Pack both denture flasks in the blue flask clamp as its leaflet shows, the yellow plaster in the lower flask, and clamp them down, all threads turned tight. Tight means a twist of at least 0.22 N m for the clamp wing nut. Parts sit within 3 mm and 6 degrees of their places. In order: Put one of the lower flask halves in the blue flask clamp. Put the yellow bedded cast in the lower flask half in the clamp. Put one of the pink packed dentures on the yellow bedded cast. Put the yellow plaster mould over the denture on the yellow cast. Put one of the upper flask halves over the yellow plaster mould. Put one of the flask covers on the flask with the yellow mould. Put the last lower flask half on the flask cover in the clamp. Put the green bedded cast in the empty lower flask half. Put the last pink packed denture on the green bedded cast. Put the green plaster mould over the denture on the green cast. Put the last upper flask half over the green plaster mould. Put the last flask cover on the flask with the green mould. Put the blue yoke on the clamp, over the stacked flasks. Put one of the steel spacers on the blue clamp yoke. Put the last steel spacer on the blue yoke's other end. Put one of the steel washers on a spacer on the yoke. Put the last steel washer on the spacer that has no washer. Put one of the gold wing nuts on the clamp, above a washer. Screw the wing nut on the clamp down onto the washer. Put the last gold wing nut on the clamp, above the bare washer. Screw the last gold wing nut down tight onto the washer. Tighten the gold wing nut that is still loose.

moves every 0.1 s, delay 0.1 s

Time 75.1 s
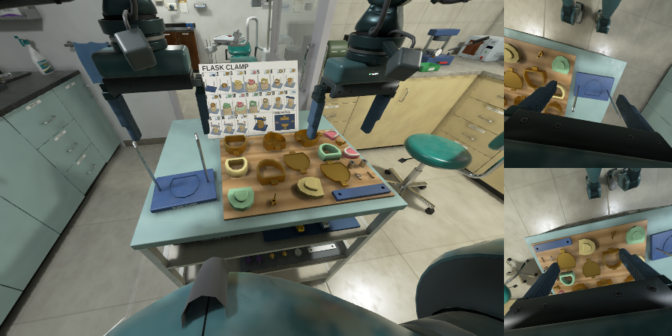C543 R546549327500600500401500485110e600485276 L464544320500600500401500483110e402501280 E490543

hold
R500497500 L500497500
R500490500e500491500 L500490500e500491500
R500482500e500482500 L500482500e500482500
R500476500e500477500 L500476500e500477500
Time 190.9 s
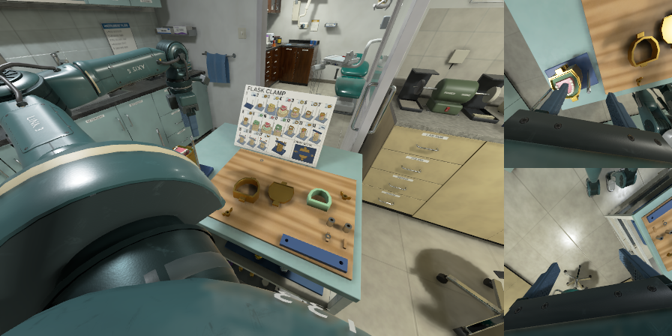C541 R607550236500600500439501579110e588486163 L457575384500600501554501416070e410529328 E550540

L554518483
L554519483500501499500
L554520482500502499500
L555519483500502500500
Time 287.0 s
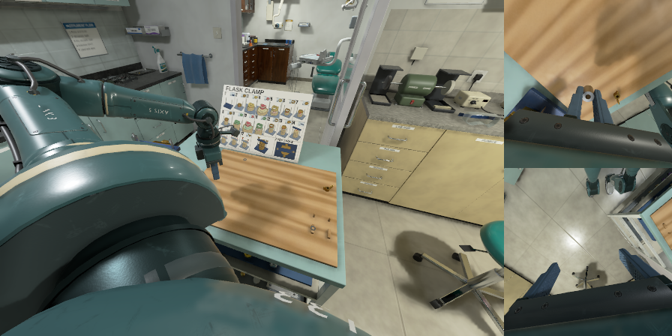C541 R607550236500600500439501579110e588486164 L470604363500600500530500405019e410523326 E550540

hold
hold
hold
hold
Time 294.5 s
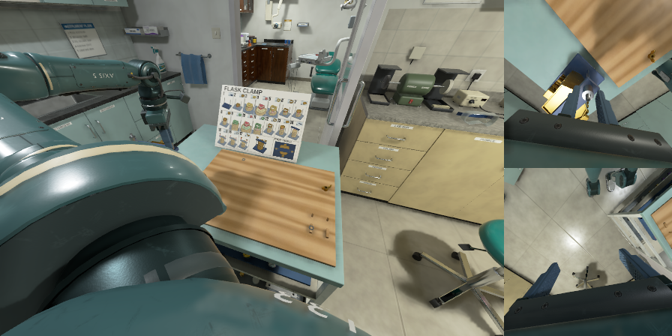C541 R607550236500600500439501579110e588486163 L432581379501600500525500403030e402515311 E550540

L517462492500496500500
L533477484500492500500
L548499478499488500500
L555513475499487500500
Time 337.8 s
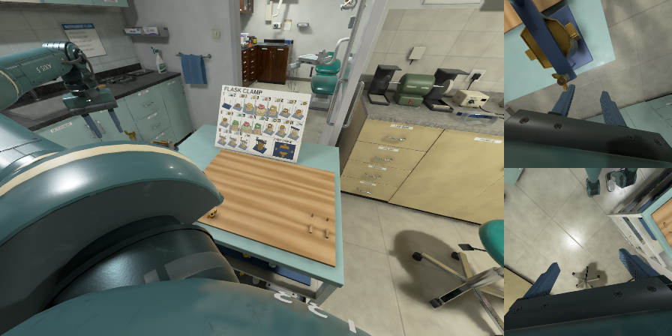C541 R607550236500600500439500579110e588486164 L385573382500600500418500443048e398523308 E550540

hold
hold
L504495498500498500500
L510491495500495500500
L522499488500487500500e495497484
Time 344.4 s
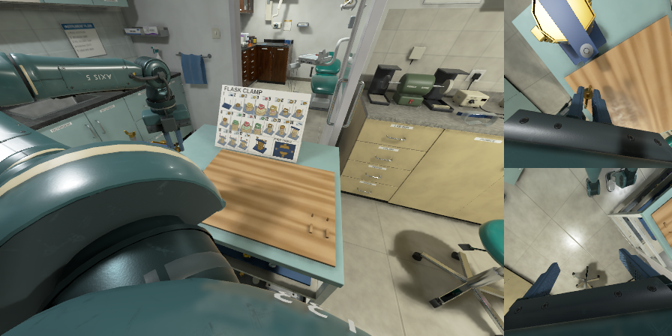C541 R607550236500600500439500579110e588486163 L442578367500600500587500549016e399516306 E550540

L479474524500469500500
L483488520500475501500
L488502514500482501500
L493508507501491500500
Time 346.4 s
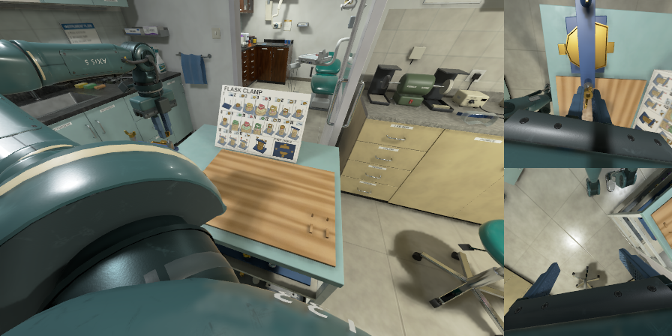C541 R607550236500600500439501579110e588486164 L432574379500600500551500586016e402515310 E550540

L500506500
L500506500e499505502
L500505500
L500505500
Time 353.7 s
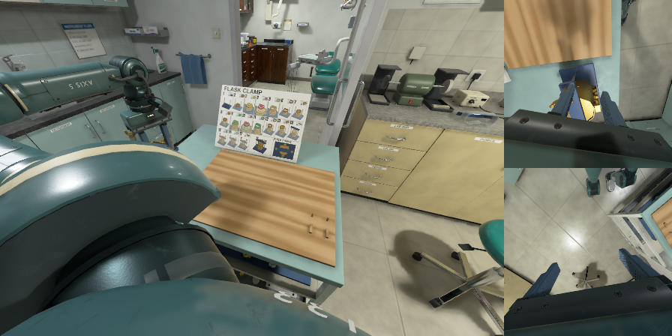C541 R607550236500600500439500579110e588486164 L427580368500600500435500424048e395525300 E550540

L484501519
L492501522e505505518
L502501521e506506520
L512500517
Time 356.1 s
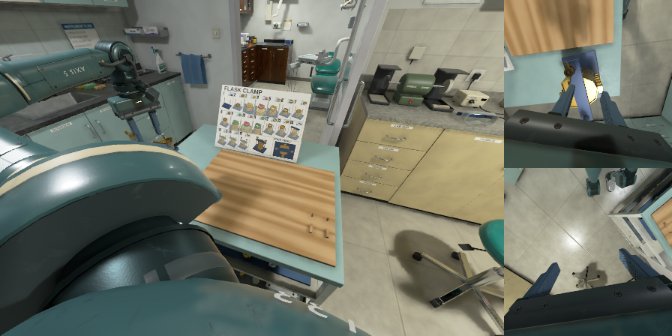C541 R607550236500600500439501579110e588486163 L421573375500600500435500424048e397524304 E550540

hold
L501500501500490500500
L503500501500478500500e500500501
L505500502500465500500
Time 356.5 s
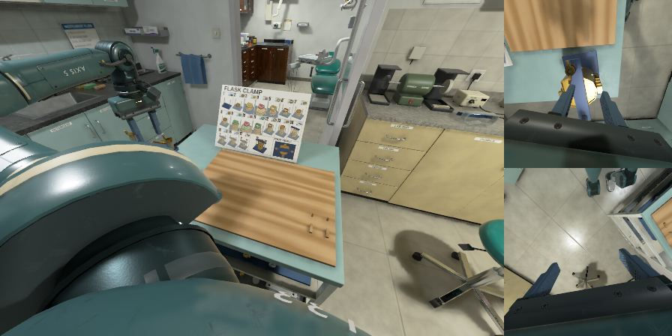C541 R607550236500600500439501579110e588486164 L421573375500600500447500415048e397524305 E550540

L506500502500456500500
L506500502500452500500e502496502
L506500502500451500500e502497503
L506500503500451500500e502496502
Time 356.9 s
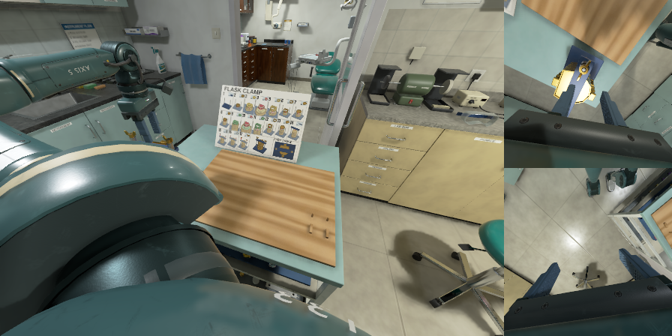C541 R607550236500600500439501579110e588486164 L424573376500600500512500401048e398523306 E550540

L506500503500451500500e503494503
L506500502500451500500e503494503
L506499502500451500500e503494503
L506499502500451500500e503493503
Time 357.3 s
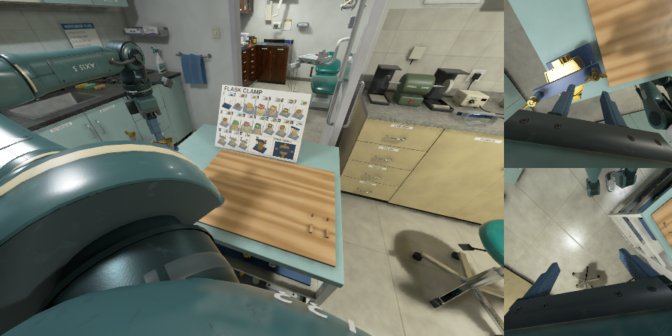C541 R607550236500600500439500579110e588486164 L426573377500600500575500433048e399520307 E550540

L506500503500451500500e503493502
L506500503500451500500e504493504
L507500502500451500500e504494504
L506500502500450500500e504493503
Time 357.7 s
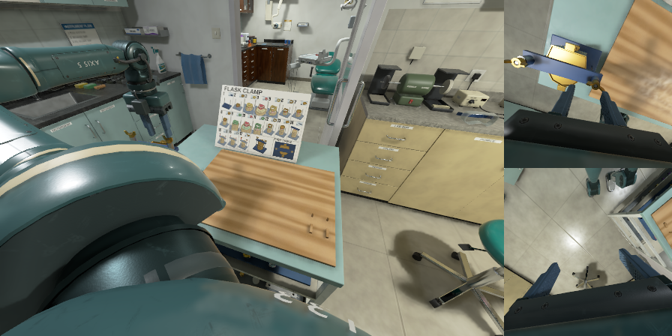C541 R607550236500600500439501579110e588486164 L429573378500600500600500499048e400517309 E550540

L506500502500451500500e504493503
L506499503500453500500e504493503
L506500502500457500500e504494504
L504500501500469500500
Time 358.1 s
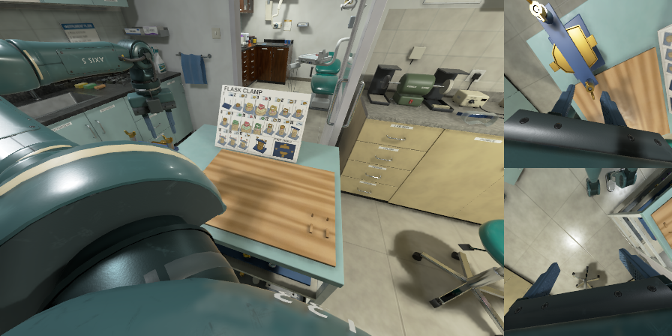C541 R607550236500600500439501579110e588486164 L432573379500600500578500563048e402514310 E550540

L502500501500483500500
L500500500500493500500
L500500500
hold
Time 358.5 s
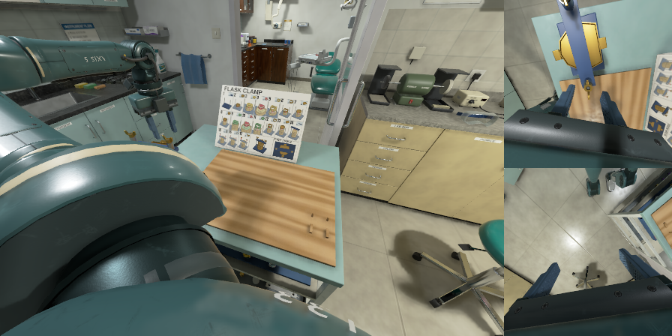C541 R607550236500600500439501579110e588486164 L432573379500600500567500574048e403513310 E550540

hold
hold
L500505500500500500480
L500509500
L500513500
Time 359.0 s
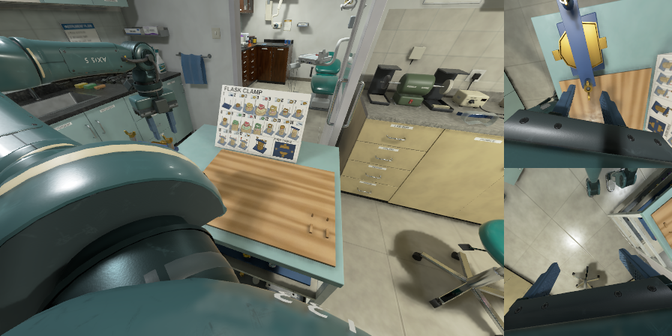C541 R607550236500600500439500579110e588486164 L432575379500600500567500574037e403513310 E550540

L500515500
L501512500
L500507500
hold
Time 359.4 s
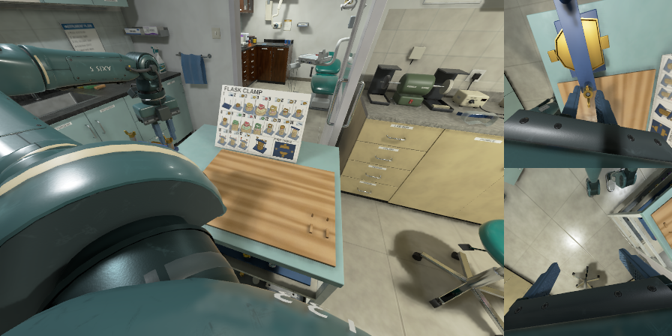C541 R607550236500600500439501579110e588486163 L432579379500600500567500574028e403514311 E550540

hold
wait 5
L500500500500500500480
hold
hold
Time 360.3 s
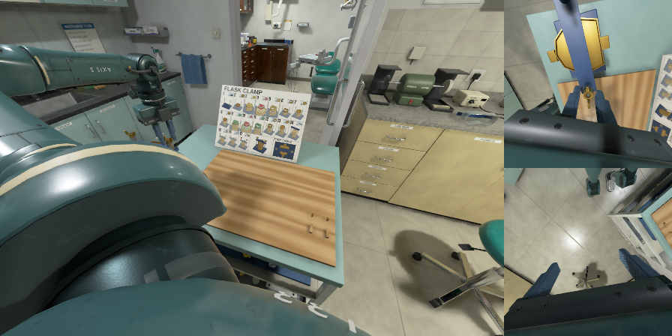C541 R607550236500600500439500579110e588486163 L432580379500600500567500574019e403514311 E550540

hold
hold
hold
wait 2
L499500500500519500500
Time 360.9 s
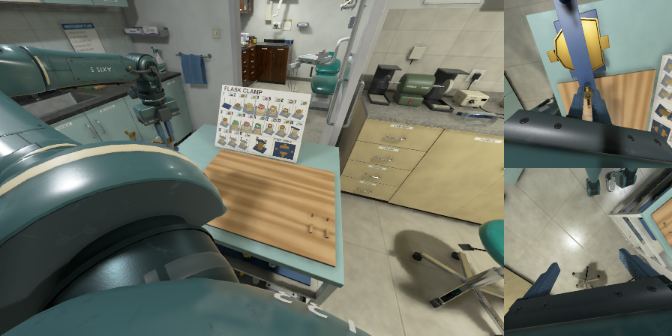C541 R607550236500600500439501579110e588486163 L432580379500600500567500574015e403514311 E550540

L499500500500538500500
L500500500500546500500e497508500
L500500500500547500500
L500500500500547500500
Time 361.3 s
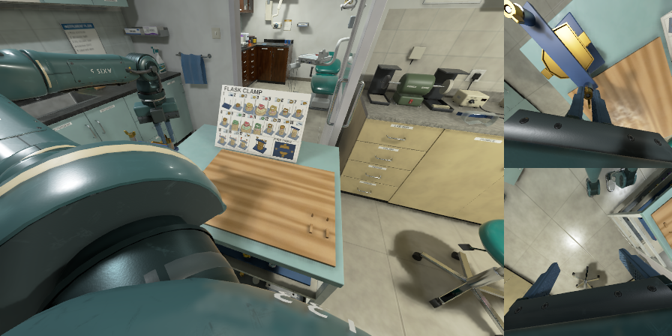C541 R607550236500600500439501579110e588486163 L432580379500600499598500522015e402517311 E550540

L499500500500547500500e497508500
L499500500500547500500
L499500500500547500500
L499500500500547500500
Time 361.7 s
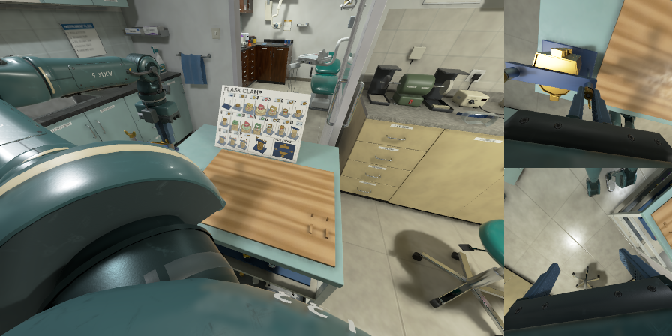C541 R607550236500600500439501579110e588486164 L432580379500600499590500456015e401520311 E550540

L499500500500547500500e498507499
L499500500500547500500
L499500500500547499500
L499500500500547499500
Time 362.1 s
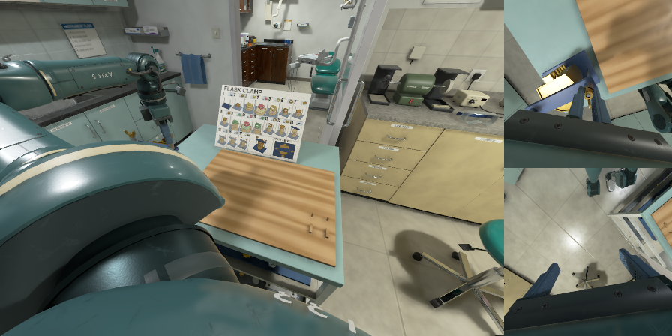C541 R607550236500600500439500579110e588486163 L432579379500600499541499409015e400522311 E550540

L499500500500547500500
L499500500500547500500e498507500
L499500500500547500500
L499500500500547500500
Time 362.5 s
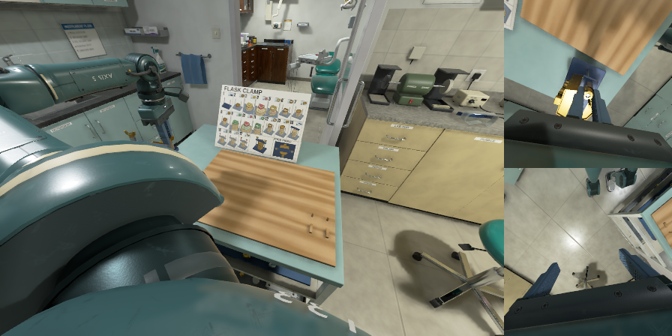C541 R607550236500600500439501579110e588486163 L432580379500600499475499403015e400524312 E550540

L499500500501547500500
L499500500500548500500
L500500500500495500500
hold
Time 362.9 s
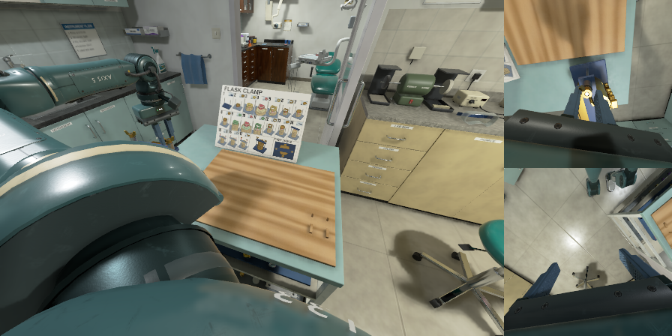C541 R607550236500600500439501579110e588486164 L432580379500600500445500417020e400524311 E550540

hold
hold
hold
L500500500499504500512
hold
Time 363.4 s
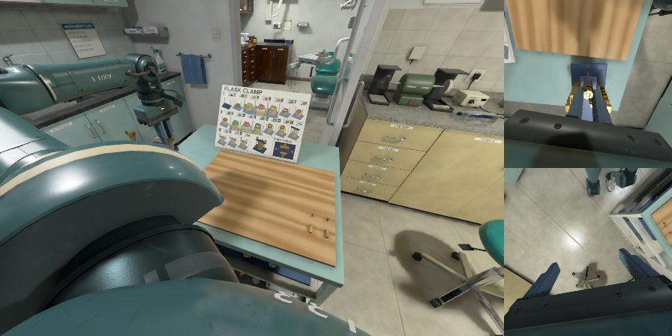C541 R607550236500600500439500579110e588486164 L432580379500600500454500411017e400523311 E550540

hold
hold
hold
hold
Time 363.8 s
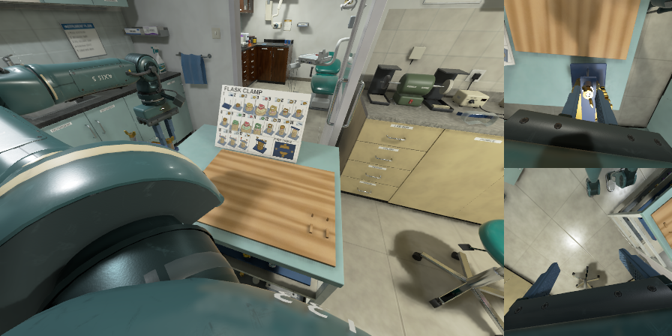C541 R607550236500600500439500579110e588486164 L432580379500600499451500413028e400523311 E550540

L500487500e499502499
L498475501500496500500e500501500
L491478503500478500500e501497500
L484489505500459500500e501495500
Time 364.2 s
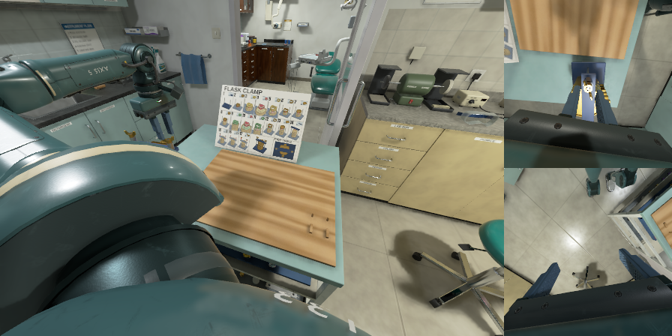C541 R607550236500600500439500579110e588486164 L430572380500600500463500407028e400523312 E550540

L480497506500450500500
L479500506500448500500
L479500506500447501500
L480500506500447501500e501497500
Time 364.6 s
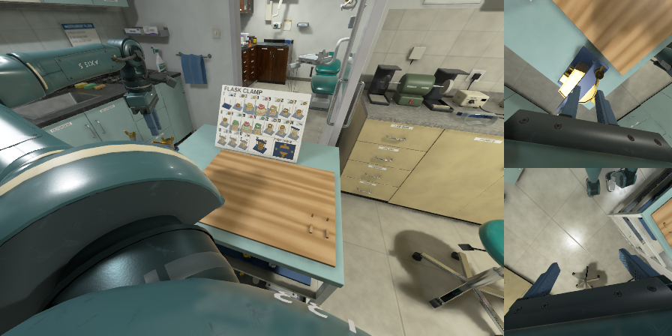C541 R607550236500600500439501579110e588486164 L423572382500600499527499404028e400521311 E550540

L480500506500447500500
L480501507500448500500
L479500506500448500500
L480500506500447500500
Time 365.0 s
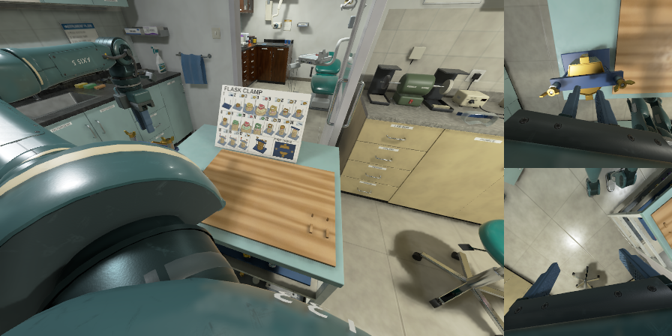C541 R607550236500600500439500579110e588486163 L413572385501600499591499459028e401519311 E550540

L479500506500447501500e503497504
L480501506499448501500e503500506
L480501506499448501500
L480500506500448501500
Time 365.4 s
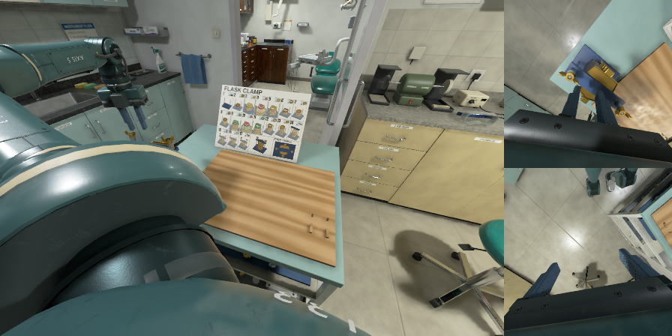C541 R607550236500600500439500579110e588486163 L405572388500600498594500535028e403518314 E550540

L480500506500450501500
L482501506500455500500
L488502504500469500500
L494503502500483501500
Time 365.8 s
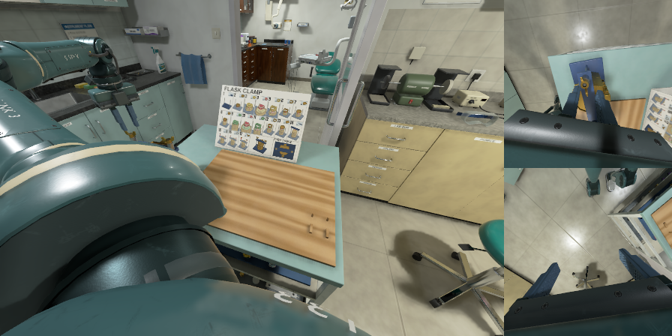C541 R607550236500600500439501579110e588486163 L398573390501600498555501583028e405517316 E550540

L497502501500493501500
hold
L500500500
hold
hold
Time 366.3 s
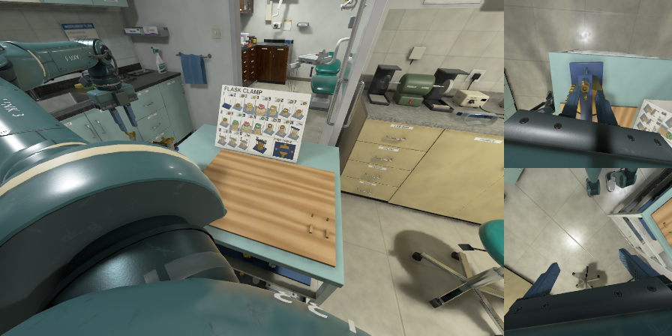C541 R607550236500600500439500579110e588486164 L397573390500600499550501587028e405517317 E550540

L500503497500498500500
L499507494500496500500
L499512495
L500515498
L501512500
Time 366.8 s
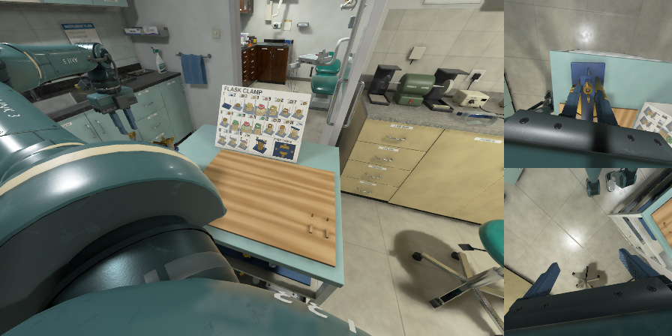C541 R607550236500600500439500579110e588486164 L397577389500600499547501588028e404517315 E550540

L500507500
L500503500
hold
hold
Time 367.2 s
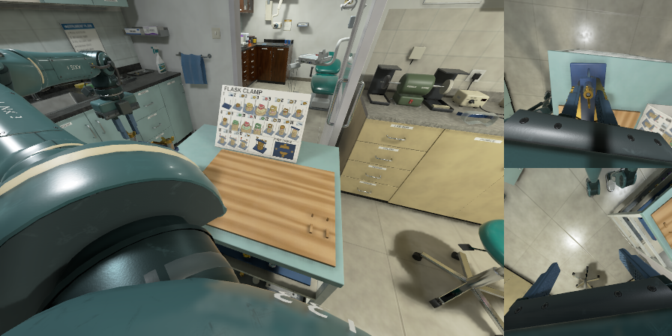C541 R607550236500600500439500579110e588486164 L397580389500600499547501588028e404517315 E550540

hold
L500500500500499500480
hold
hold
hold
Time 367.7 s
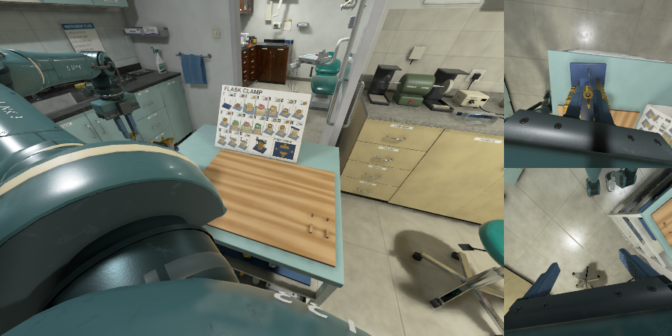C541 R607550236500600500439501579110e588486164 L397580389500600499546501589016e404517315 E550540

hold
hold
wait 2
L500500500500518500500e498505499
L500500500501536500500
